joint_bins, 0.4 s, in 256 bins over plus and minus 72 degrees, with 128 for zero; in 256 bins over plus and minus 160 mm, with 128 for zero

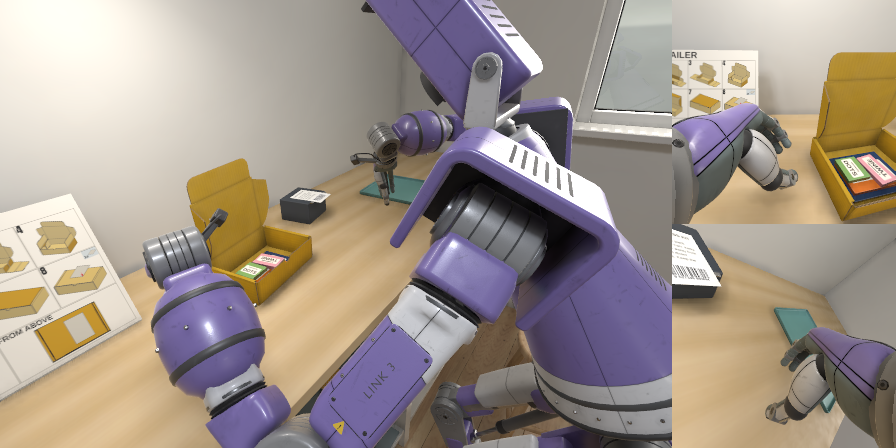R joints 112 75 -84 128 56 -111 107, 412 -373 99, -17 -6 -98, 46 -89 -2, 61, tips 15 9 124, 21 85 126, 4 85 125, -13 84 121. L joints 56 45 -7 113 59 -69 41, 566 212 141, 16 -57 -81, -99 -9 -13, 32, tips 15 -23 124, 24 -70 125, 6 -70 125, -10 -40 66. Torso joints 356. Base. Camera 55 566 516, 44 -77 -45, -88 -48 -4

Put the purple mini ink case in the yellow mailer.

123 147 131 120 127 132 124 161 128 128 128 128 128 128 128 128 128 128 128 128 128 128 128 128 128 128 128 86 128 128 128 128 128 128 128 128 128 128 128 128 128 128 128 128
